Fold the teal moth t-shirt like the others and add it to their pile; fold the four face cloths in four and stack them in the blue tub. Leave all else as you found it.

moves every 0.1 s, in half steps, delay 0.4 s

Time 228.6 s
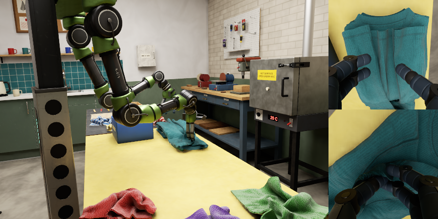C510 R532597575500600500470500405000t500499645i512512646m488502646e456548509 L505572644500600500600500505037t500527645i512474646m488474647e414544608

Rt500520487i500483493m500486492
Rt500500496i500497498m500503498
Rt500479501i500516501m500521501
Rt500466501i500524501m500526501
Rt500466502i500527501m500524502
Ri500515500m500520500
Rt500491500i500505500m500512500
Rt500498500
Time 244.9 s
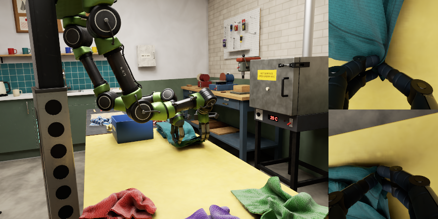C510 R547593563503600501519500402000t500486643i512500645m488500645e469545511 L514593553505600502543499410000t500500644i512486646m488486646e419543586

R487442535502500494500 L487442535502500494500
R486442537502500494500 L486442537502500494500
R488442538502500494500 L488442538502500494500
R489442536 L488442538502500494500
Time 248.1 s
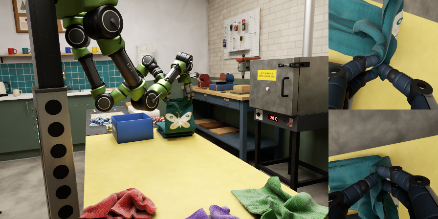C510 R535545607523597508520503402000t500486643i512500645m488500645e474537533 L502546599528596509546495411000t500500644i512486646m488486646e411546598

hold
L497498498
hold
hold
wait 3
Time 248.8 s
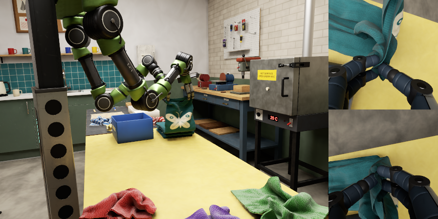C510 R535545607523597507520502402000t500486643i512500645m488500645e474537533 L502546598528596509546495411000t500500644i512486646m488486646e411546598

hold
R495492507 L495492507498500499500
R494486515 L493486517
R490476527498502499500 L490478527497502498500
R487472535496502499500 L488474538496502499500
R486478544494502498500 L486478544494502498500
R485490546492502497500 L485490548494502498500
R485504548492502497500 L484504550494502498500
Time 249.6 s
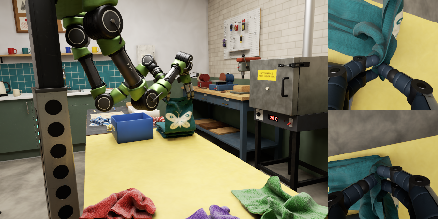C510 R535545608523597507520502402000t500486643i512500645m488500645e474536534 L502545599528596508546494411000t500500644i512486646m488486646e411546598

R485516548493502495500 L485516548492502497500
R486522547493502495500 L486522547492502497500
R485526546493502495500 L485526546493502495500
R486526544493502495500 L485526546493502495500
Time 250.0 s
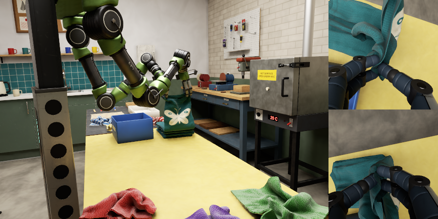C510 R533542615524597503518498402000t500486643i512500645m488500645e475532541 L499542607529596504545490411000t500500644i512486646m488486646e411546602

R486526544493502495500 L485528546493502495500
R486528544493502495500 L487528545492502497500
R486528544492502497500 L487528545492502497500
R487528542492502497500 L487530542492504497500
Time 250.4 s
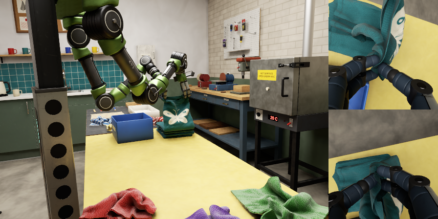C510 R531545624527596498517493402000t500486643i512500645m488500645e474530546 L497545616531595500543485411000t500500644i512486646m488486646e408546604

R488532541492502497500 L487532542493504495500
R488534538493502495500 L488536538495502497500i500518492
R489538536495502497500 L487538535494502498500
R490540532495502497500 L490540532494502498500
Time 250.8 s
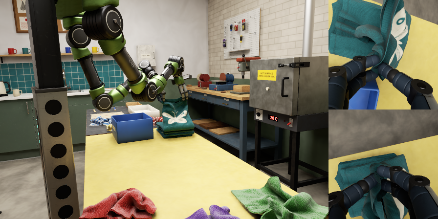C510 R529550630528596494515489402000t500486643i512500645m488500645e473528549 L496550623533594495542481411000t500500644i512486646m488486646e406547605

R491540530495502497500 L490540532494502498500
R491538526495500497500 L490538527
R491534523497500498500 L491534523496502499500
R493526517 L492526519
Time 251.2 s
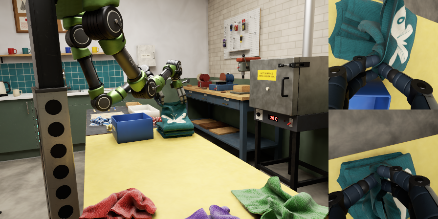C510 R527557638530595489514484402000t500486643i512500645m488500645e472524555 L493557630535593490540476411000t500500644i512486646m488486646e403547607

R494518513498500499500 L495518514497500498500
R495510507 L497510508498500499500t500479486
hold
R500500497
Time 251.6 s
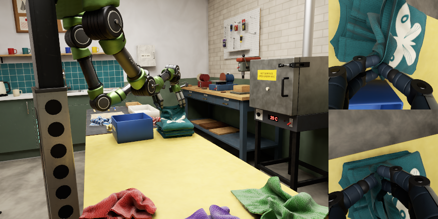C510 R526563643531594486513481403000t500486643i512500645m488500645e471522558 L492563635535593487539473412000t500500644i512486646m488487646e402547608

hold
hold
hold
hold
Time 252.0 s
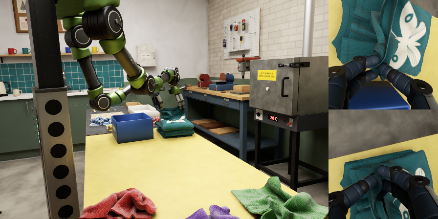C510 R525565645532594485513480403000t500486643i512500645m488500645e471521559 L492565637536592486538471412000t500500644i512486646m488487646e402547608

L501498496
R500496497
hold
hold
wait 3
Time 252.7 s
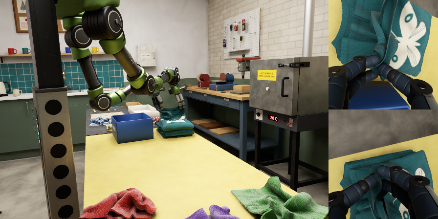C510 R525565644532594485513480403000t500486643i512500645m488500645e471521559 L492565637536592486538472412000t500500644i512486646m488487646e402547608

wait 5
R499504502498502499500 L497502500498500499500
R498510506 L495510507
R495518514497502498500 L494518513497502498500
R493524517497502498500 L494524518496502499500
R493528520495502497500 L493528520496502499500
R493530520 L492528521496502499500
R493530520497500498500 L492530521497502498500
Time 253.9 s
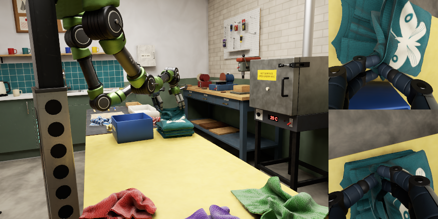C510 R525566645532593484512479403000t500486643i512500645m488500645e471520560 L492566637536592485538471412000t500500644i512486646m488487646e402547608

R492530519497500498500 L493530520497502498500
R492530519 L493532520
R494530518 L494530518498500499500
R497528515500500497500 L494528515
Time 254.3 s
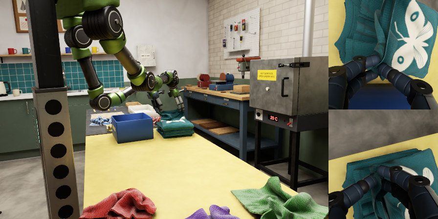C510 R524571649533592481511476404000t500486643i512500645m488500645e471516564 L491571641536591482537468413000t500500644i512486646m488487646e402547610

R496524512 L495526514497500500500
R494520508 L496520509
R495514507500500500500 L497514508
hold
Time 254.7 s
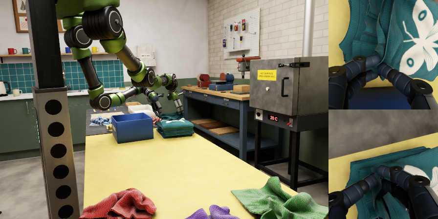C510 R523576652534592479511474404000t500486643i512500645m488500645e471512568 L490576645537591480536466413000t500500644i512486646m488487646e402547611

L498502499
hold
hold
hold
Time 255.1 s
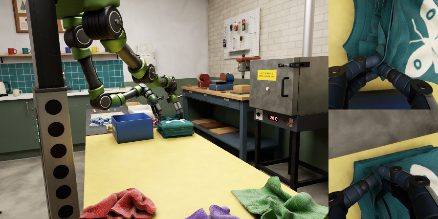C510 R523581655535591479510474404000t500486643i512500645m488500645e472505572 L489581647537590479536465413000t500500644i512486646m488487646e402546612

hold
hold
hold
L497498500
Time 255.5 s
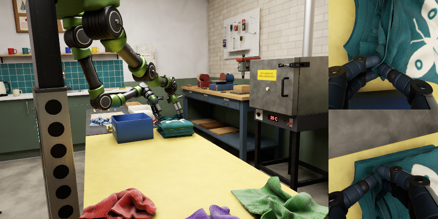C510 R523581655535591479510474404000t500486643i512500645m488500645e472505572 L489581647537590479536465413000t500500644i512486646m488487646e402546612

R498498499501500498500 L498500503
R496498502 L497500508498502499500
R495498504 L496500509
R497498505502500497500 L495500511497502498500
R497496505 L495500511
R496498502 L497498510
R496496502503500500500 L499498509498500499500
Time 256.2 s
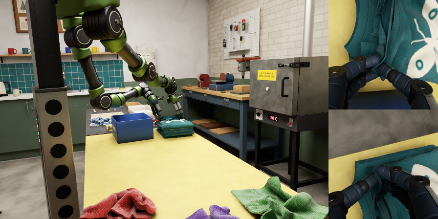C510 R523581656535591479510474404000t500486643i512500645m488500645e472504573 L489581648537590478535465413000t500500644i512486646m488487646e403546613

R497498500 L498498506
R498498499503500500500 L498500503
R500498497501500498500
hold
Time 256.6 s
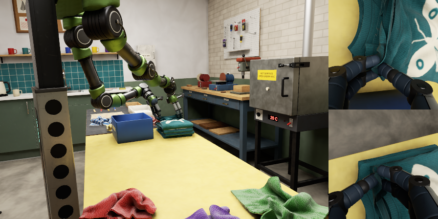C510 R522581657536591480510474404000t500486643i512500645m488500645e471503574 L488581650538590477535463414000t500500644i512486646m488487646e403546614

R498496496 L498498499
hold
hold
hold
